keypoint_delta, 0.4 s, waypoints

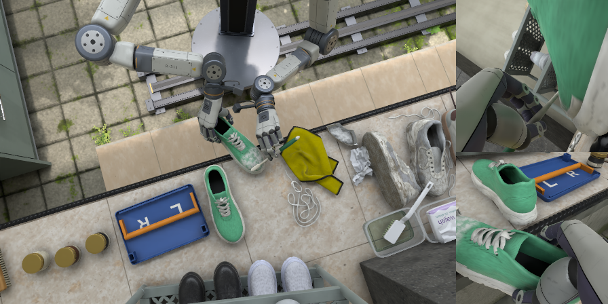R -9 1025 207, 40 87 -30, -59 0 -81, 57, tips 16 13 125, 21 85 126, 4 85 125, -13 83 121, -27 84 109. L 147 995 124, 39 32 -86, 32 83 46, 6, tips 17 -34 125, 23 -57 126, 5 -53 123, -10 -42 57, -22 -42 52. Base. Camera 1066, 0 99 13, 100 0 0

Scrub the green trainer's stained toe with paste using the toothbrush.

R501501499490499489508499513t499528495i500486499m500491499r500495499 L515510513493488491500497499t499489497i499509497m501501499r500500500l500500500 B500500500
